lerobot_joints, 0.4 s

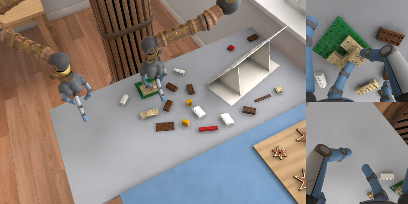R joints 97 79 -122 130 60 -74 -46, 388 -450 122, 0 0 -100, 5 100 0, 41, tips 0 -30 179, 146 0 157, 0 30 179, -146 0 157. L joints 22 66 -115 114 57 -79 7, 432 -44 60, 0 0 -100, 5 100 0, 26, tips 0 24 178, 116 0 177, 0 -22 178, -123 0 175. Torso joints 426. Base. Camera 1342 -357 1197, -56 18 -81, 42 90 -9
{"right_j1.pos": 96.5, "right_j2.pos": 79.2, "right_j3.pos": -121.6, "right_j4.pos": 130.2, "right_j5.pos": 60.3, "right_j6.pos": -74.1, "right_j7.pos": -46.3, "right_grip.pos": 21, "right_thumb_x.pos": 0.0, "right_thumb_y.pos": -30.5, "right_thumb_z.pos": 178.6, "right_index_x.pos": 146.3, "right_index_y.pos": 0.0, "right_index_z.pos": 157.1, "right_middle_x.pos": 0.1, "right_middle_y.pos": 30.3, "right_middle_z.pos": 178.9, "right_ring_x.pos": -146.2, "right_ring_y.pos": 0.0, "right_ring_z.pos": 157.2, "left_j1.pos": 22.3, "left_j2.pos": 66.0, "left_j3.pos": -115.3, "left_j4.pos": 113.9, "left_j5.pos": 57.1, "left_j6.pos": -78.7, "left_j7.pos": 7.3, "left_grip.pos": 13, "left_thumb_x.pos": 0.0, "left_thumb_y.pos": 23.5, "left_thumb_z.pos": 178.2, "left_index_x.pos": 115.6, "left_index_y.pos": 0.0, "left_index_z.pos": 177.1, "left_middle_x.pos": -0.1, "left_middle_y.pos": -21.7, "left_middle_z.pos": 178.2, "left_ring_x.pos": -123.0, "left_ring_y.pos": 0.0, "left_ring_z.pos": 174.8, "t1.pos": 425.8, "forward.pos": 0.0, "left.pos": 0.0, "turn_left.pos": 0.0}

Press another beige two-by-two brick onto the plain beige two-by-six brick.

{"right_j1.pos": 96.5, "right_j2.pos": 79.2, "right_j3.pos": -121.6, "right_j4.pos": 130.2, "right_j5.pos": 60.3, "right_j6.pos": -74.1, "right_j7.pos": -46.3, "right_grip.pos": 21, "right_thumb_x.pos": 0.0, "right_thumb_y.pos": -29.9, "right_thumb_z.pos": 178.7, "right_index_x.pos": 146.8, "right_index_y.pos": 0.0, "right_index_z.pos": 156.5, "right_middle_x.pos": 0.1, "right_middle_y.pos": 30.7, "right_middle_z.pos": 179.0, "right_ring_x.pos": -146.8, "right_ring_y.pos": 0.0, "right_ring_z.pos": 156.5, "left_j1.pos": 21.5, "left_j2.pos": 65.5, "left_j3.pos": -115.8, "left_j4.pos": 112.7, "left_j5.pos": 56.4, "left_j6.pos": -79.0, "left_j7.pos": 7.6, "left_grip.pos": 6, "left_thumb_x.pos": 0.0, "left_thumb_y.pos": 9.7, "left_thumb_z.pos": 171.2, "left_index_x.pos": 115.5, "left_index_y.pos": 0.0, "left_index_z.pos": 177.2, "left_middle_x.pos": -0.1, "left_middle_y.pos": -2.0, "left_middle_z.pos": 167.5, "left_ring_x.pos": -128.8, "left_ring_y.pos": 0.0, "left_ring_z.pos": 170.2, "t1.pos": 425.9, "forward.pos": 0.1, "left.pos": 0.0, "turn_left.pos": 0.0}
